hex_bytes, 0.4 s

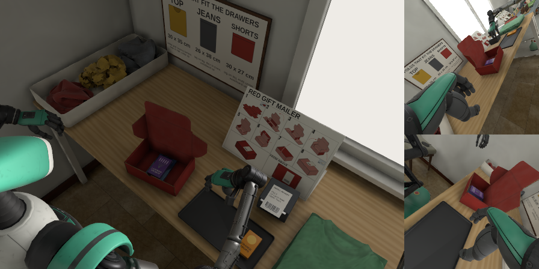R 69 970 556, -1 100 1, -80 -1 60, 73, tips 14 2 124, 24 91 126, 7 91 126, -10 40 66, -21 39 60. L -568 898 773, 33 94 7, -92 34 -18, 30, tips 15 -24 124, 21 -69 125, 4 -69 125, -12 -70 122, -27 -72 109. Base. Camera 1854, 1 76 65, 100 -1 0

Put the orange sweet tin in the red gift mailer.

9673B383C8078048913BA800800800800800800800800800800800800800800800800800800800800800B01800800800800800800800800800800800800800800800800800800
